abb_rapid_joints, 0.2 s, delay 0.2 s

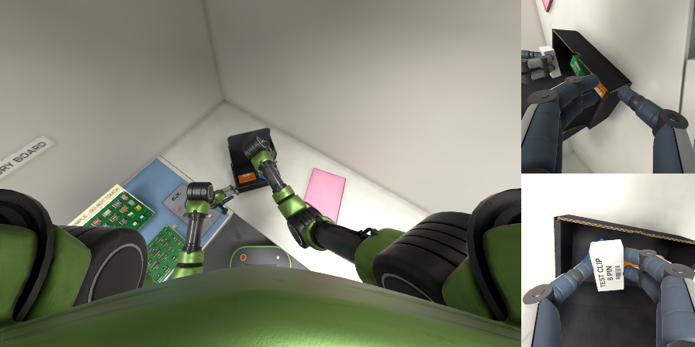R joints -30 16 81 -36 -96 -97, 528 -25 124, -6 5 -100, -53 84 7, 31, tips 0 -25 145, 12 24 146, -12 24 146. L joints -1 -20 116 4 -93 -51, 398 131 120, 43 -56 -71, -43 56 -71, 22, tips 0 20 145, 12 -19 147, -12 -20 147. Torso joints 812. Base. Head 0 63. Camera 96 1 938, 45 0 -89, 0 -100 0
T_ROB_R: MoveAbsJ [-30.1,16.5,81.1,-36.1,-95.7,-96.9], vmax, fine, tool0;
T_ROB_R: g_MoveTo 31.4;
T_ROB_R: Set_thumb [0.0,-24.6,145.1];
T_ROB_R: Set_index [11.5,24.0,146.4];
T_ROB_R: Set_middle [-11.5,24.0,146.4];
T_ROB_L: MoveAbsJ [-1.3,-20.3,116.5,3.6,-92.8,-50.5], vmax, fine, tool0;
T_ROB_L: g_MoveTo 22.3;
T_ROB_L: Set_thumb [0.0,20.1,145.4];
T_ROB_L: Set_index [11.5,-19.0,146.8];
T_ROB_L: Set_middle [-11.5,-19.5,146.6];
Set_torso [812.3];
Set_base [0.0,0.0,0.0];
Set_head [-0.1,63.0];

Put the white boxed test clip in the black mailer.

T_ROB_R: MoveAbsJ [-38.6,20.6,66.5,-37.9,-75.7,-102.5], vmax, fine, tool0;
T_ROB_R: g_MoveTo 16.8;
T_ROB_R: Set_thumb [0.0,-16.0,142.8];
T_ROB_R: Set_index [11.5,17.3,144.6];
T_ROB_R: Set_middle [-11.5,18.2,145.0];
T_ROB_L: g_MoveTo 22.9;
T_ROB_L: Set_thumb [0.0,20.2,145.4];
T_ROB_L: Set_index [11.5,-19.1,146.8];
T_ROB_L: Set_middle [-11.5,-19.9,146.6];
Set_base [0.2,0.0,0.0];
Set_head [0.1,63.0];
